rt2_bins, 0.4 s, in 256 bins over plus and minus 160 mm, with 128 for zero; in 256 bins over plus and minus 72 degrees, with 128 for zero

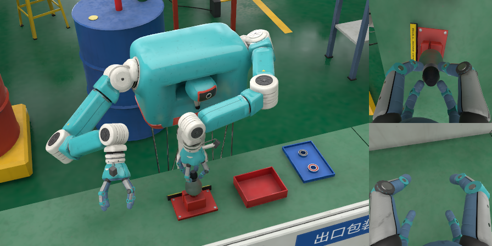R 494 -405 229, 65 -18 -74, -68 -57 -46, 89, tips 0 -51 123, 51 0 123, 0 51 123, -51 0 123. L 398 -129 166, -1 0 -100, 66 75 -1, 39, tips 0 26 122, 25 0 123, 0 -26 123, -27 0 123. Base. Camera 1435 -474 1304, -73 23 -64, 32 95 -4

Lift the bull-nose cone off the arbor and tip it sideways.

0 128 128 128 128 128 128 74 128 128 128 128 128 128 128 128 128 128 128 128 128 128 128 128 128 46 174 128 128 128 128 128 128 128 128 128 128 128 128 128 128 128
